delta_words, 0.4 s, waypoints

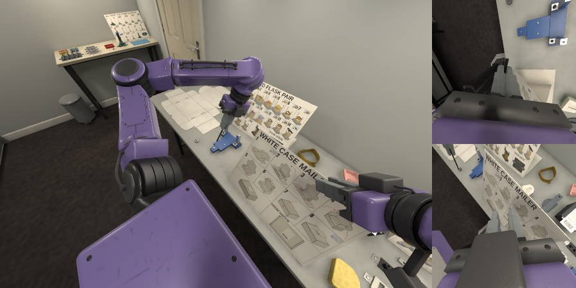R 249 308 126, -7 77 64, 99 0 11, 20. L 34 410 417, -33 94 -9, 90 35 26, 4. Base. Head 52 52. Camera 673, 0 79 62, 100 0 0

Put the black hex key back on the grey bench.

R left 28 down 4 away 33 tipaway 4 ccw 3 tipleft 1 L right 41 up 43 near 81 tipnear 7 ccw 37 tipleft 9 close 4 B500500500 E500500
